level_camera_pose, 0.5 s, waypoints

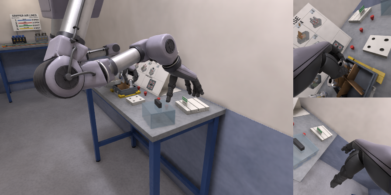R 125 305 721, 0 100 0, 84 0 54, 96, tips 15 -12 123, 26 105 124, 5 106 125, -16 106 122, -40 102 103. L -110 422 1244, 0 100 1, -100 0 -5, 22, tips 15 -29 124, 22 -65 125, 5 -66 125, -12 -43 56, -28 -40 51. Base. Camera 501, -1 40 92, 100 1 0
R531576430500600500584500554096t500500500i500500500m500500500r500500500l500500500 L473606561500600501400500495022t500500500i500500500m500500500r500500500l500500500 B500500500

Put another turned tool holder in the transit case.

L473606561500600501400500495033t500507500i501493500m500493500r500501502l500500502
